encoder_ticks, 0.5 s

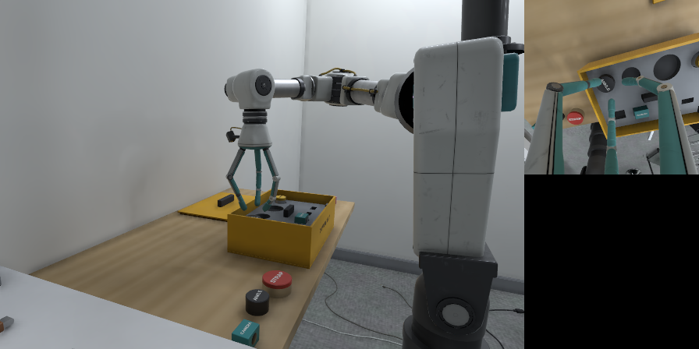R joints 108 53 -101 117 -82 87 15, 425 -160 115, -3 0 -100, -67 -74 2, 46, tips 0 -29 200, 26 15 200, -25 14 200. Torso joints 286. Base. Camera 78 539 343, 42 -89 -19, -90 -43 2
3280,2649,899,3377,1119,3036,2216,46,0,-29,200,26,15,200,-25,14,200,286,0,0,2048

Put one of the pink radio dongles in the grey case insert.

3292,2895,922,3396,1101,3112,1989,30,0,-20,200,18,10,200,-17,10,200,286,0,0,2048
